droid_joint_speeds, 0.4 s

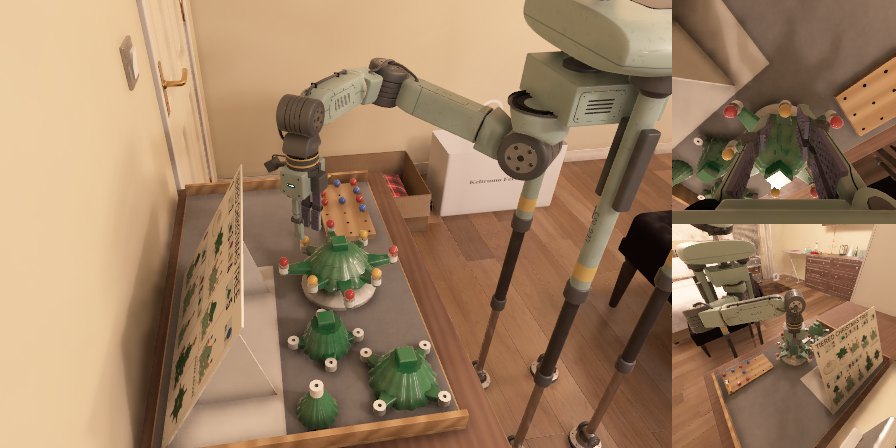R joints 46 101 -80 100 103 -98 -85, 722 50 130, 0 0 -100, -63 -78 0, 32. Torso joints 604. Base. Camera 798 901 756, -13 -80 -59, -99 16 0

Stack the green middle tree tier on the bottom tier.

[-0.15, 0.10, 0.10, 0.01, 0.12, -0.06, 0.45, 0.62, 0.000, 0.000, 0.000, 0.000]
